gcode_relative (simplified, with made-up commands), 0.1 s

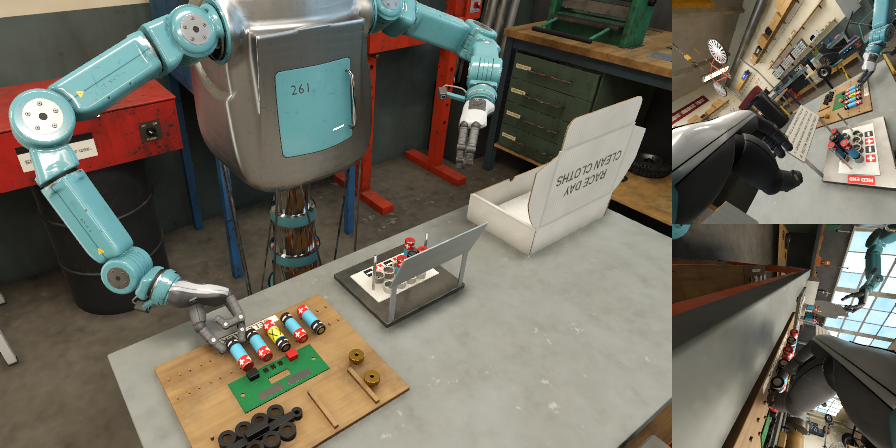R 383 -384 884, 82 0 -57, 6 99 9, 11, tips 15 28 124, 15 65 125, 7 43 74. L 415 165 1084, 24 -31 -92, -56 73 -39, 30, tips 15 -24 124, 24 -69 125, 6 -69 125. Base. Camera 994 -622 1557, -66 51 -55, 61 79 0

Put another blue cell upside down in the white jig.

T1 G91 G1 X0.0 Y0.0 Z0.0 A0.0 B0.0 C0.0 S8.7
T1 M100 (thumb) -0.6 2.8 -0.1
T1 M100 (index) 0.0 -2.5 -0.1
T2 G91 G1 X0.0 Y0.0 Z0.0 A0.0 B0.0 C0.0 S30.0
